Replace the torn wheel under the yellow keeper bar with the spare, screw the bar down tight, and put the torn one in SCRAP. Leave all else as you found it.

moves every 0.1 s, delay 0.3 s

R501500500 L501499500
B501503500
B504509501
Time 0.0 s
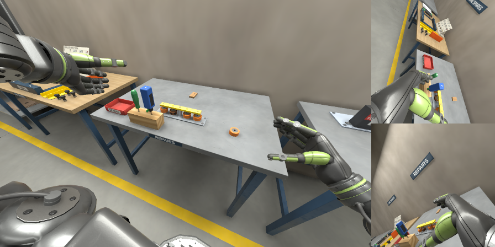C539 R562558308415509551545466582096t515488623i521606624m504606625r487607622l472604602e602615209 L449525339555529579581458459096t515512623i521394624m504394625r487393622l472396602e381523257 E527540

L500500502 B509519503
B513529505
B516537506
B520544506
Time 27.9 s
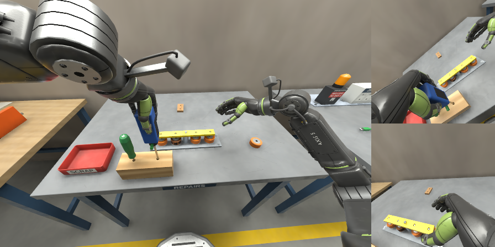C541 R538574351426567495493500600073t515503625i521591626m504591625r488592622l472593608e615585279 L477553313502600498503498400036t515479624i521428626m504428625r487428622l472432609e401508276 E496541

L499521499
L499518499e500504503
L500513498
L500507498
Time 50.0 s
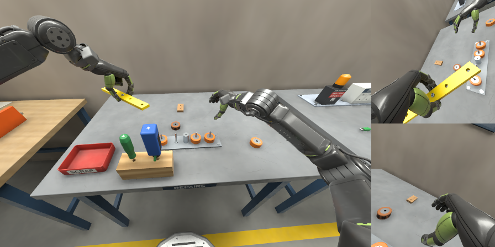C541 R535576366468588535490460591074t515503625i521591626m504591626r488592622l473591608e609577290 L442554355495600503442500419026t516474624i524433625m507433625r490457556l478458551e387527275 E496541

R544512483492509502500
R542516483489508501500
R541518483487508500500
R540521483486508499500
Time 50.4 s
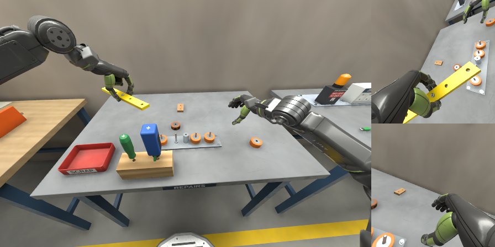C541 R555578360469589534505465594074t515503625i521591626m504591626r488592622l473591608e622573275 L441554355495600503442500419026t516474624i524433625m507433625r490457556l478458551e387527275 E496541

R537523483486508499500
R532522485486507499500
R526519488488506499500
R518514491491504498500
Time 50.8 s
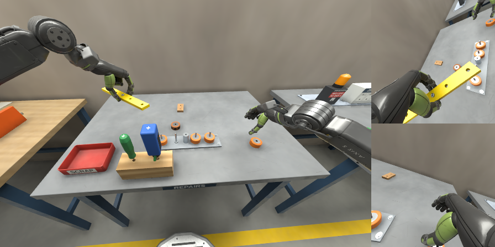C541 R573587352472594520516484597074t515503625i521591626m504591626r488592622l473591608e630565261 L441554355495600503442500419026t516474624i524433625m507433625r490457556l478458551e387527276 E496541

R510508494494502499500
R504502497
R501500498
hold
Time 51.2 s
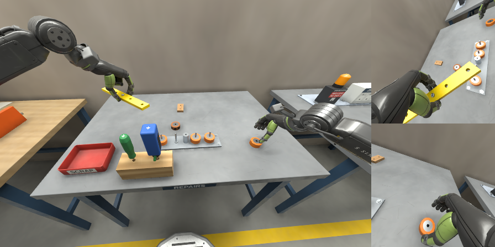C541 R583595347474596507524499597074t515503625i521591626m504591626r488592622l473591608e632560256 L441554355495600503442500419026t516474624i524433625m507433625r490457556l478458551e387527276 E496541

hold
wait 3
R498498499
hold
hold
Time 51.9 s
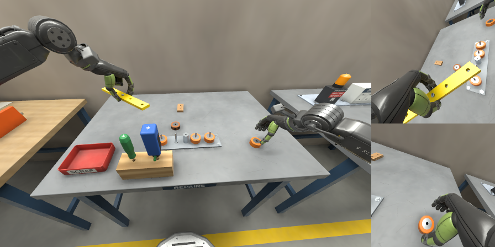C541 R584596347474596506524500597074t515503625i521591626m504591626r488592622l473591608e632560256 L441554355495600503442500419026t516474624i524433625m507433625r490457556l478458551e387527276 E496541

hold
R499502499t500502500r500498500l500501500
R499506499t501508500i500497500m500498499
R498512499t500502500i500499500m500499500 Lt505467486i498517495
R498516499t500508500i500496500m500497500r500496500l500496501
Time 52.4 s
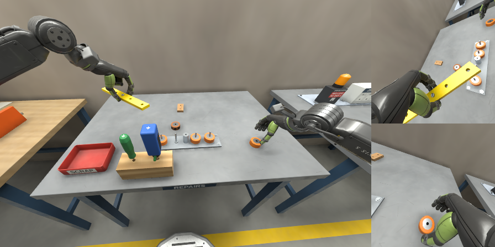C541 R584596347474596506524500597074t515503625i521591626m504591626r488592622l473591608e632560256 L441554355495600503442500419026t516474624i524433625m507433625r490457556l478458551e387527276 E496541

R498518498t500499500i500501500m501500500
R498516498t500506500i500498500m500498500
R499512499t500498500i500498500m500497500
R499506499t500504500m500498500r500497500l500498500 Lt501467487i497519494
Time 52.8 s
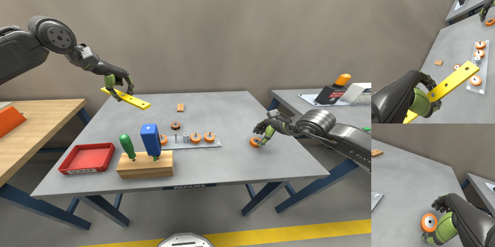C541 R583602347474596506524500597065t515509625i521588626m504589626r488588622l473590609e632561256 L441554355495600503442500419026t518473624i524432626m507433625r490457556l478458551e387527276 E496541

R500503499i500497500m500496500r500496500l500495500
Ri500496500m500495500r500495500l500495500
Rt500503500m500495500r500495500l500495500
Rt500503500i500496500m500495500r500495500l500495500
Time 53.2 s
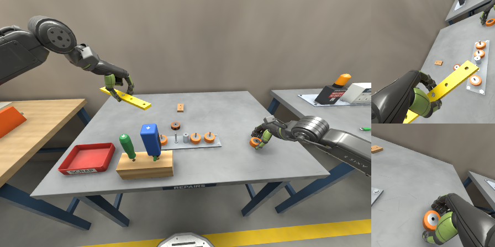C541 R583607347474596506524500597061t515510625i521587626m504586625r488585622l473587609e632562255 L441554355495600503442500419026t518473624i524432626m507433625r490457556l478458551e387527276 E496541

Rt500503500i500495500m500495500r500495500l500495500
Rt500503500m500495500r500495500l500495500
R499499499t500504500i500495500m500495500r500495500l500495500
Rt500504500i500495500m500495500r500495500l500495500
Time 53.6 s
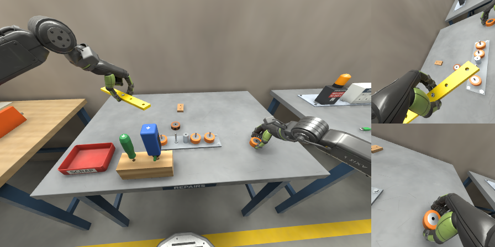C541 R583607347474596506524500597052t515514625i521582626m504581625r488579622l473580609e632562255 L441554355495600503442500419026t517473624i524432626m507433625r490457556l478458551e387527276 E496541

Rt500499500i500494500m500500499r500495500l500495500
Ri500494500r500495500l500495500
Rt500506499i500498499m500498499r500498500l500499500
Rt501515498i500496499m500496500
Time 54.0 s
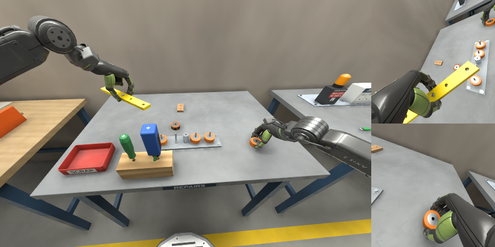C541 R583607347475596506524500597046t515516625i521576626m504577626r488573622l472574609e632562255 L441554355495600503442500419026t517473624i524432626m507433625r490457556l478458551e387527276 E496541

Rt501521496i500493498m500494499
hold
R500498499i499490499m500492499r500499500
R500495499i499489498l500499500
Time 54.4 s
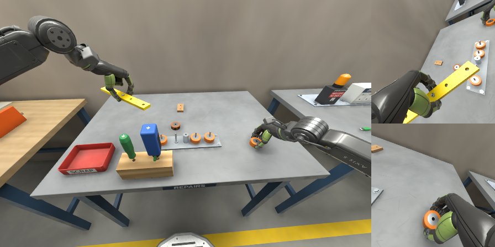C541 R583607347474596506524500597044t515517624i521575625m504577625r488570622l472571609e632562255 L441554355495600503442500419026t517473624i524432626m507433625r490457556l478458551e387527276 E496541

R500491499
R499485499m501492498
R498479499 Lt501467487i498518495
R492474498500498499500
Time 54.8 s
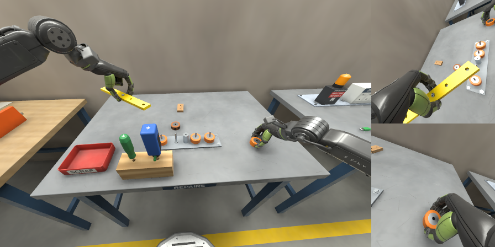C541 R583606347474596506524500597043t515518624i521575626m503577626r488569622l472571609e632562255 L441554355495600503442499419026t517473624i524432626m507433625r490457556l478458551e387527276 E496541

R485472498500497499500
R474474497500494500500
R466476496500492500500
R459477495500491500500
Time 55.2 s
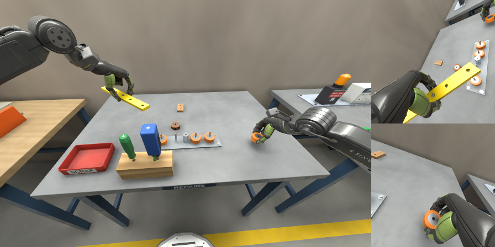C541 R581597346475597506522500597043t515518624i521575625m504576626r488569622l472571609e632561256 L441554355495600503442499419026t516474624i524433626m507433625r490457556l478458551e387527276 E496541

R455479495499490501500
R452481496499489501500
R452483497500488500500
R451486498500488500500
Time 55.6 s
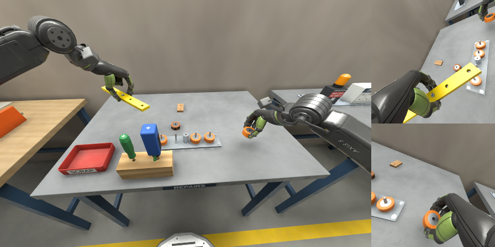C541 R565588345474597502511500599043t515518624i521575625m504576626r488569622l472571609e628566266 L441554355495600503442499419026t515474624i524433626m507433625r490457556l478458551e387527276 E496541

R450487499500488501500
R450490500499488501500
R449492501499488500500
R448495502500488500500
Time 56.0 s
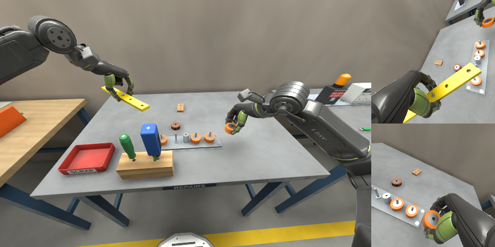C541 R544581343474596497493501600043t515518624i521575625m504576626r488569622l472571609e618571283 L442554355495600503442499419026t515474624i524433626m507433625r490457556l478458551e387527276 E496541

R448497503500488501500
R448500504500488501500
R449503505500489501500
R451506505500489501500e462505518
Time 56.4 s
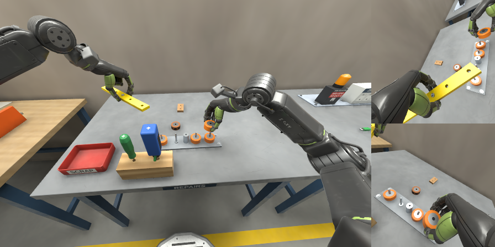C541 R522579344475596491475502597043t515518624i521575625m504576626r488569622l472571609e603572297 L442554355495600503442499419026t515474624i524433626m507433625r490457556l478458551e388527275 E496541

R455508506500489501500t502517497i500490498e464506514
R464510505500491501500e471505510
R473512504501494501500e479505506
R485512502501497501500e488506502
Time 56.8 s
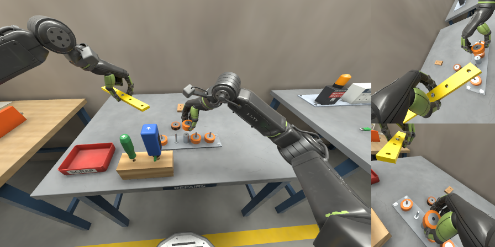C541 R500581346476596486458503591043t515518624i521575625m504576626r488569622l472571609e587573307 L442554355495600503442500419026t515474624i524433626m507433625r490457556l478458551e388527275 E496541

R494511500e495507499
R499508499500499500500
R501504499 Lt504467486i498517494
R501501499
